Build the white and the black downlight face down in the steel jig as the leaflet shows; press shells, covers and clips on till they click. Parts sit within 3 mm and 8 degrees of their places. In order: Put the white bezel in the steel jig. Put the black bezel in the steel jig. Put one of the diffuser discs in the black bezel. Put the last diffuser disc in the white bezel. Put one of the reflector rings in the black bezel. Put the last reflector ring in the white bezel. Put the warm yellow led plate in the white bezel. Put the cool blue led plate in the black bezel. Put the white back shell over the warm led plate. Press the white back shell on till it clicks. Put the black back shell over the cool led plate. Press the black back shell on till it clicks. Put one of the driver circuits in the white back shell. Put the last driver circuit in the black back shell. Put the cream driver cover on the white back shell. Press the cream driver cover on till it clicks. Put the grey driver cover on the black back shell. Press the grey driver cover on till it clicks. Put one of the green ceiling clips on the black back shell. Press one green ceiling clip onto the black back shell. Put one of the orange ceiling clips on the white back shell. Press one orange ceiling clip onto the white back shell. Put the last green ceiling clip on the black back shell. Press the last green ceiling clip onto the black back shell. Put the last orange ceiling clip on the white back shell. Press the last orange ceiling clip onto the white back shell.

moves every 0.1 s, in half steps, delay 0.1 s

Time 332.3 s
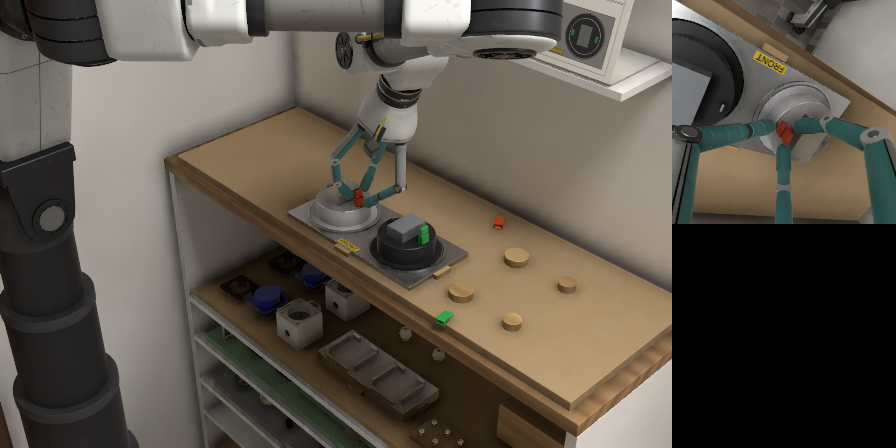C534 R505691555479595525439467572021t500483700i515509699m485508700e532578455

R486494517458500466500
R489494514468500473500
R493498508478498481500
R495498502
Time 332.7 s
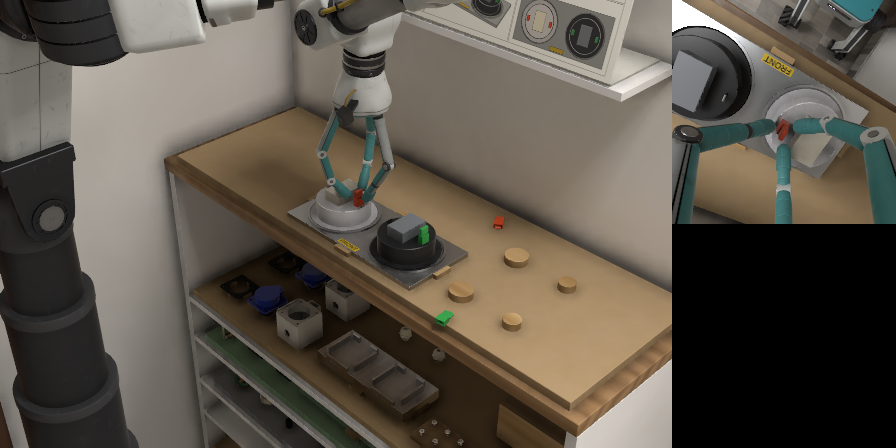C534 R504690557498600503435496576021t500483700i515509699m485508700e531572477

Rt500505500i496497500m505498500
hold
Rt500505500i496497500m505497500
Rt500505500i496498500m504497500
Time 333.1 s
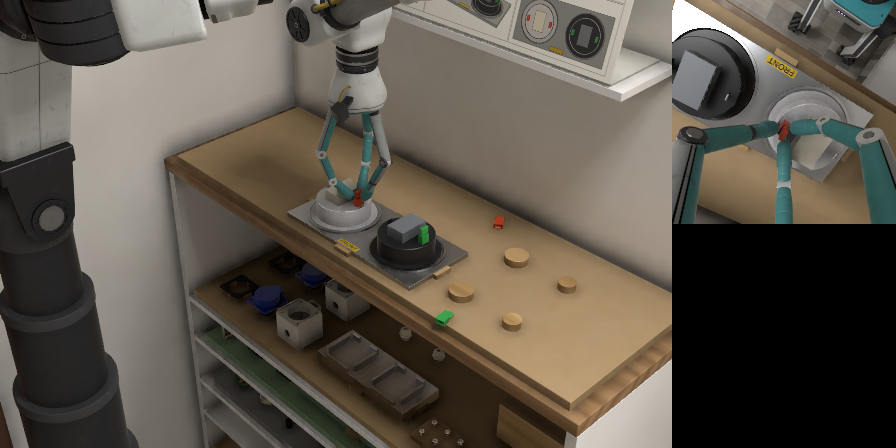C534 R504690556500600500434500576012t500488700i511506699m489506700e530571482

Rt500504498i495497498m505497498
Rt500510496i487492494m513492494
Rt500516493i480488490m521488490
Rt500518493i480487491m521486490
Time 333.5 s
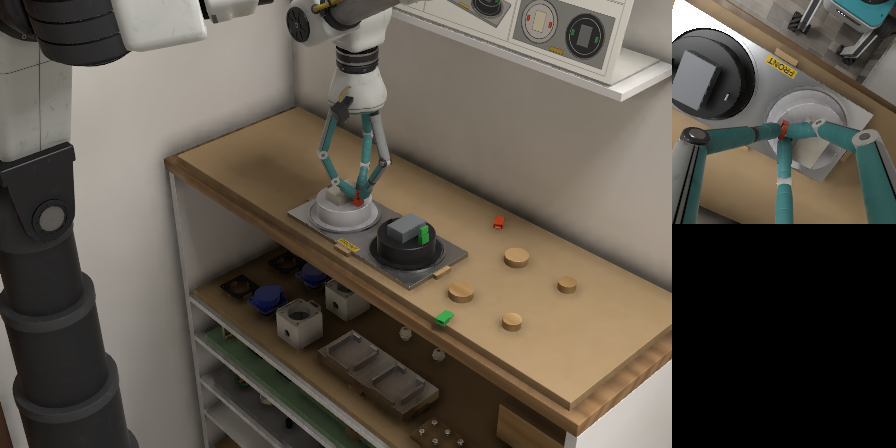C534 R504690556500600500434500576002t500491699i505504697m494504698e530571482

Rt500518493i485488493
Rt500516494i488490494m515488492
Rt500513495i493492496m511490494
Rm511489494
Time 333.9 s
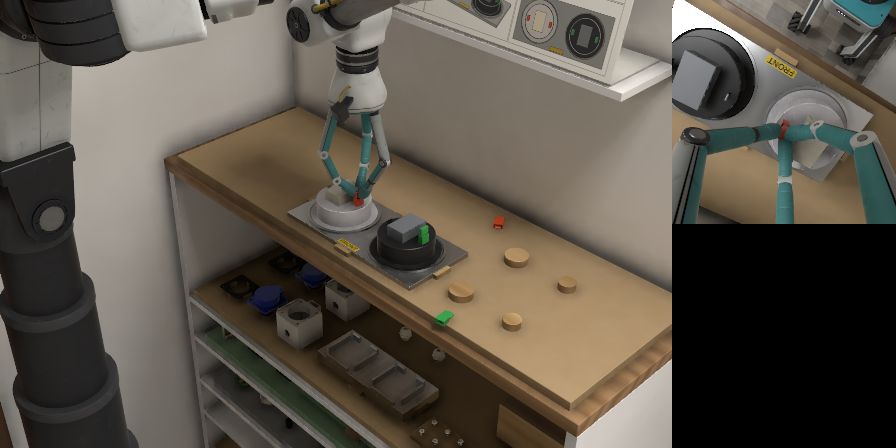C534 R504690556500600500434500576001t500491698i504504697m495504698e530571482

Ri493491496m510489494
hold
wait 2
Rm510488494
hold
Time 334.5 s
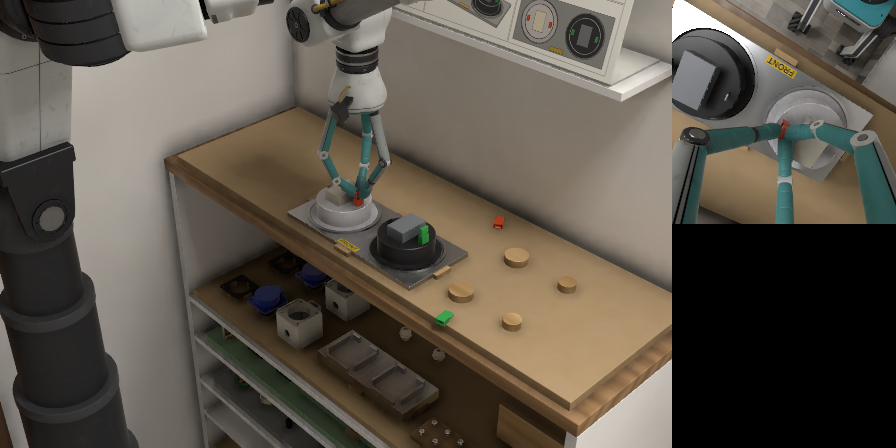C534 R504690557500600500434500576001t500491698i504504697m495504698e530571482

R497498499t500514495i494490496m509487494
hold
hold
R498498501498506501500
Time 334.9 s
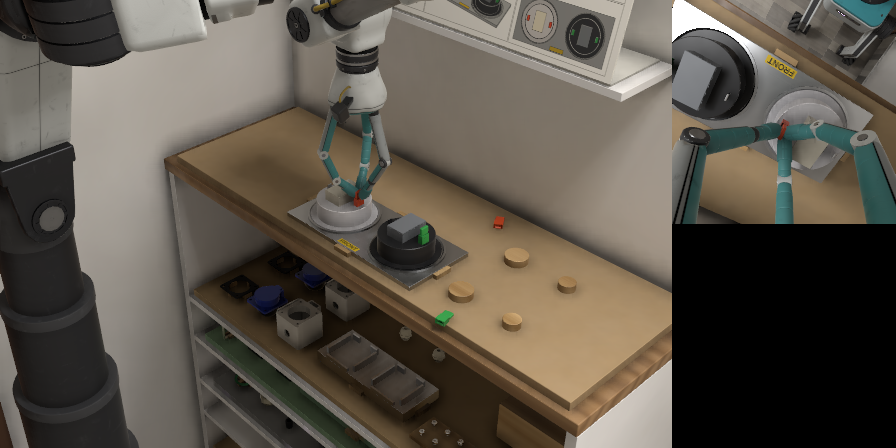C534 R504690556500600500434500575001t500491698i504503697m495504698e530571482

R499498503497510503500
R497498503t500515494i495491497
hold
R496506500
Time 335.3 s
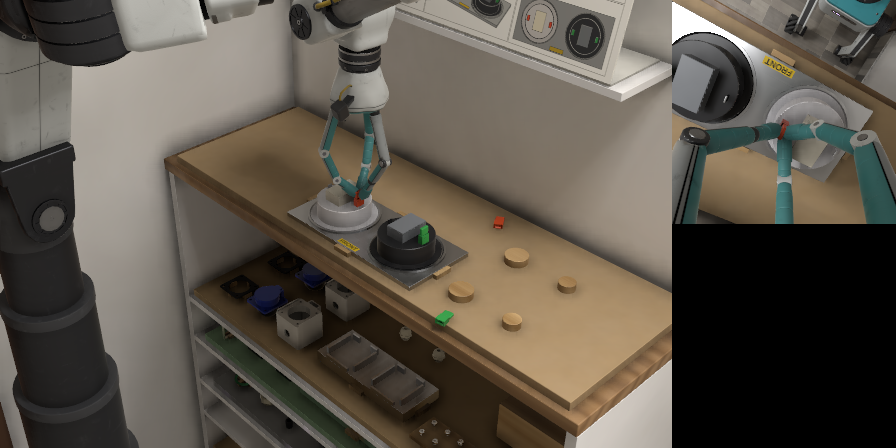C534 R504691557499600499438500578001t500491698i505503697m495504698e530571482

R497514499t500516494i496491497m508487494
R497520497
R496524495i494489496m510485493
Rt500517494i492488496m512484493
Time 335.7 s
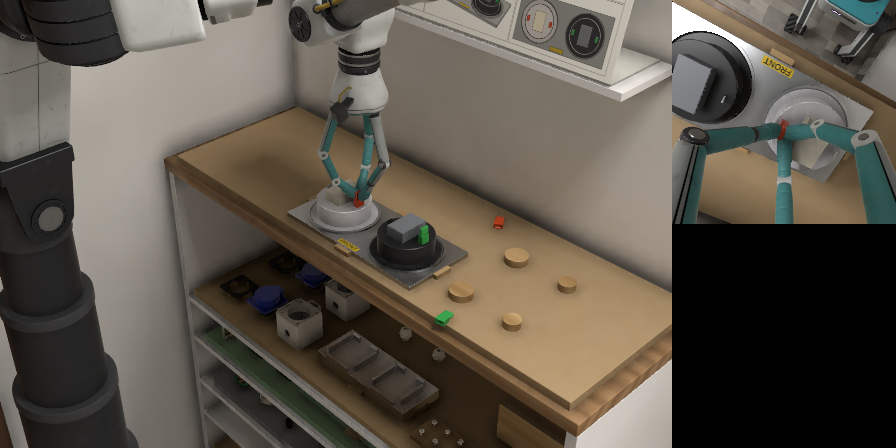C534 R504691557499600499438500578001t500491698i505503696m495503697e530572483

Rt500518493i482489492m520488490
hold
hold
R497506499t500528488i471482484m531481482
R497494499t500526489i472483485m530482483
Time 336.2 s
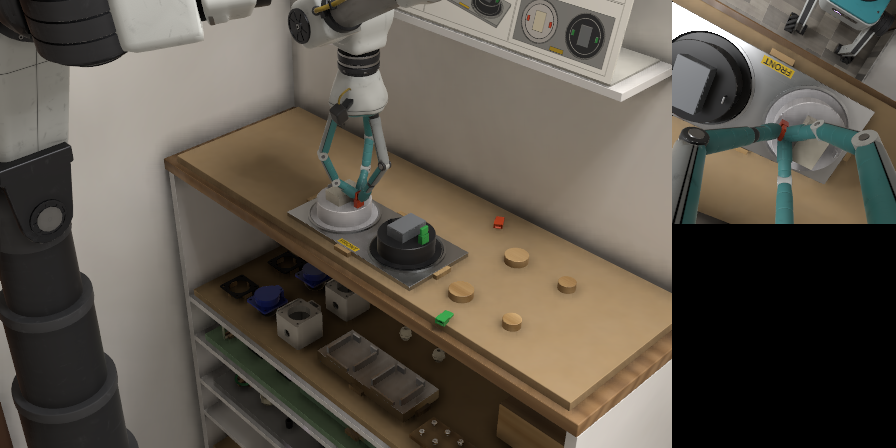C534 R504692557499600499438500578000t500491698i504503696m495504697e530572483

R498492501t500509497i491494496m511493496
Rt500499500i501500500m499500500
Rt500498500i502500500
R496494500t500498500i502500500m498500500
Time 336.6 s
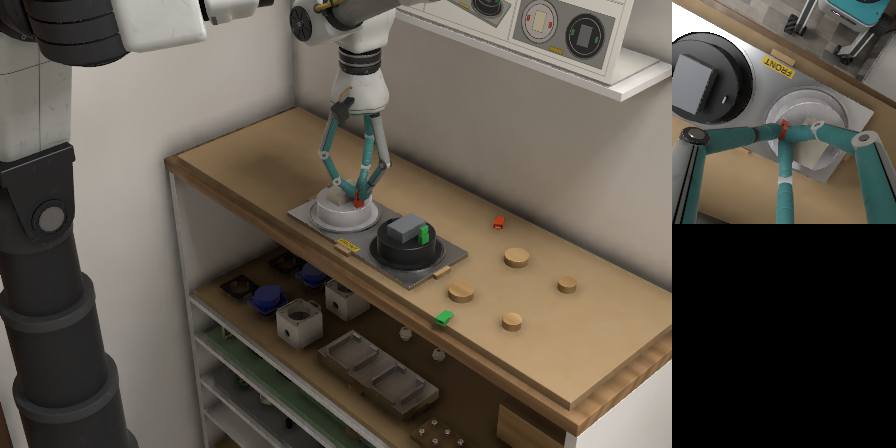C534 R504691557499600499438500578002t500491698i504505697m495505698e530572482

Rt500498500i502500500m498500500
Rt500495500i506502500m493503500
Rt500493501i508503502m492504501
Rt500495501i507503502
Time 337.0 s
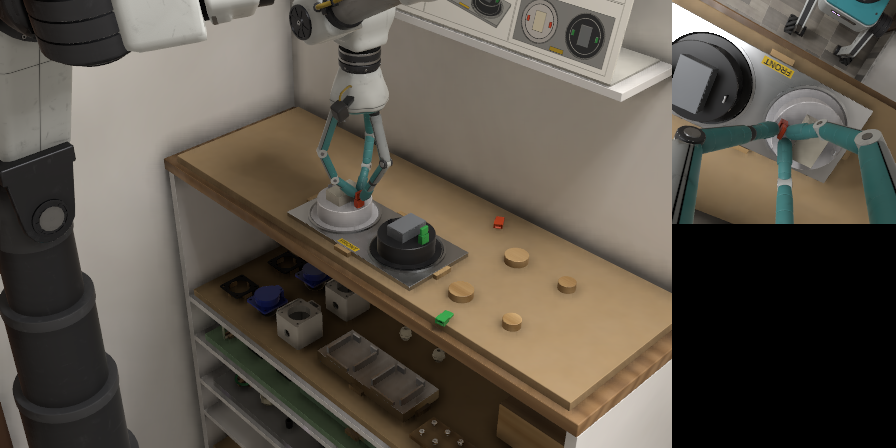C534 R504691557499600499438500578009t500487698i507505697m491506698e530572482

Ri505502502m496502501
hold
Ri502501501
Rt500499500
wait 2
R500468496500504500500e500476489
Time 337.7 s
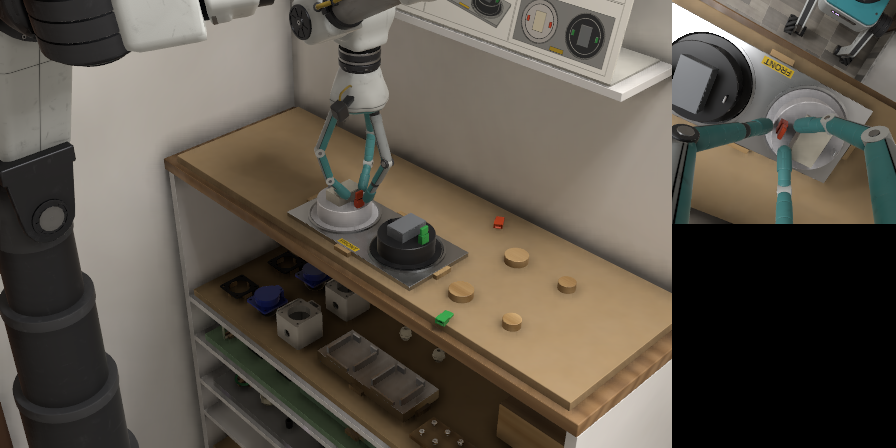C534 R504691557499600499438500578024t500481699i516509699m484510699e530572482

R504440485500510500500
R518434452499532498500
R530450416499554498500
R543474386500572500500e509514354
